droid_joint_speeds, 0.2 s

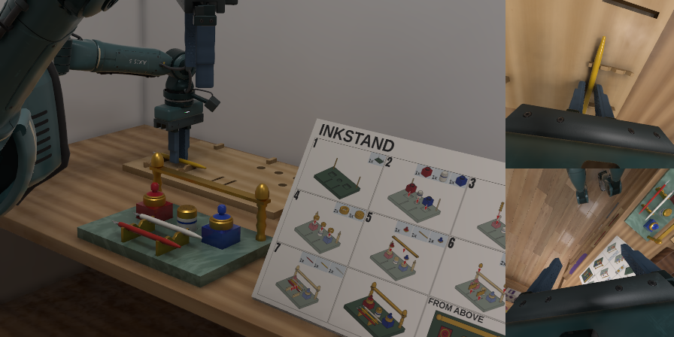R joints 147 33 -105 103 -41 98 -114, 332 -117 401, 0 0 -100, 0 100 0, 110. L joints 55 80 -63 59 -91 80 -71, 381 661 37, 0 0 -100, -76 -65 0, 18. Torso joints 376. Base. Camera 213 -1132 613, 17 93 -32, 98 -17 3

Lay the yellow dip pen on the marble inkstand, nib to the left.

[0.00, 0.00, 0.00, 0.00, 0.00, 0.00, 0.00, 0.00, -0.01, -0.01, 0.00, -0.01, 0.00, -0.01, 0.00, 0.83, 0.000, 0.000, 0.000, 0.00]
